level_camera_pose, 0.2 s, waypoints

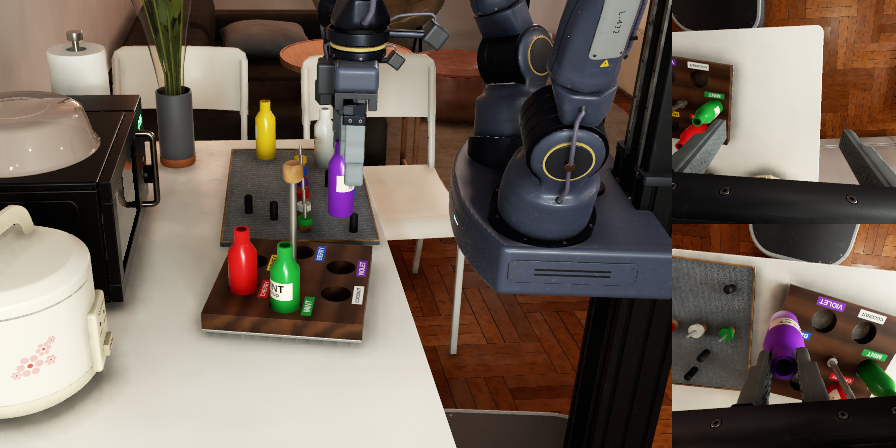R 21 506 1331, 0 100 0, 28 0 -96, 23. L 29 364 925, 0 100 0, -3 0 -100, 110. Base. Camera 1474, 1 44 90, 100 -2 0
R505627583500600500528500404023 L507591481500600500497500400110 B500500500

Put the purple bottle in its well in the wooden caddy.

R506629570500600500531500405018
